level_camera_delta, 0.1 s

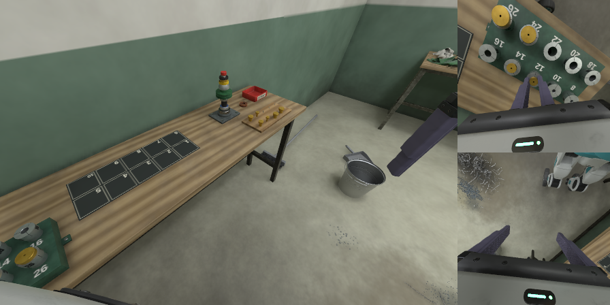R 361 223 179, 0 100 0, -98 0 21, 128. L -658 461 90, 0 100 0, -9 0 -100, 22. Base. Camera 549, 0 70 72, 100 0 0

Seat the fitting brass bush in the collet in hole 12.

R500500500 L501505500500500500478 B500500500
